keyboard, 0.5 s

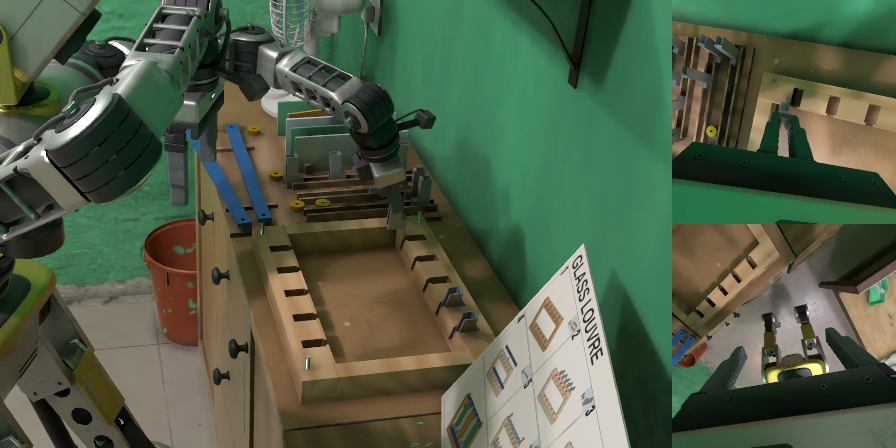R -147 615 1183, 0 100 0, -18 0 -98, 110. L 137 827 1522, 28 91 30, 24 24 -94, 13. Base. Camera 941, 2 50 87, 100 -5 0

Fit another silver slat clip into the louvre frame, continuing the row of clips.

L> d48 f1 s108 i8 e1 j2 x13
